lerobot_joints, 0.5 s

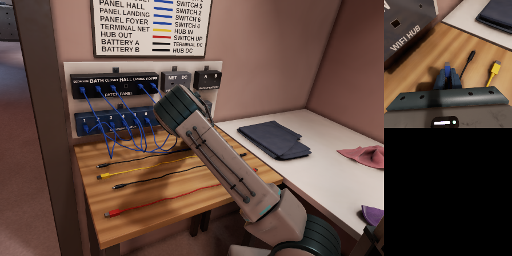R joints 27 58 -56 94 40 15 19, 267 -641 19, -21 -67 -71, -96 29 0, 14. Torso joints 404. Base. Camera 303 333 555, 2 -89 -45, -99 -8 11
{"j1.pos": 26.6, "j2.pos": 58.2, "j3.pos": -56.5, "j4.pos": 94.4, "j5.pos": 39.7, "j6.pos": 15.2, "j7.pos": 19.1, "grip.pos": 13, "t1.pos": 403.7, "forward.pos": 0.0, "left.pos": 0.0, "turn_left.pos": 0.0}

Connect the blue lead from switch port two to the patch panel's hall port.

{"j1.pos": 26.7, "j2.pos": 35.1, "j3.pos": -46.6, "j4.pos": 112.6, "j5.pos": 32.4, "j6.pos": 10.7, "j7.pos": 2.6, "grip.pos": 0, "t1.pos": 403.8, "forward.pos": 0.2, "left.pos": 0.0, "turn_left.pos": 0.0}
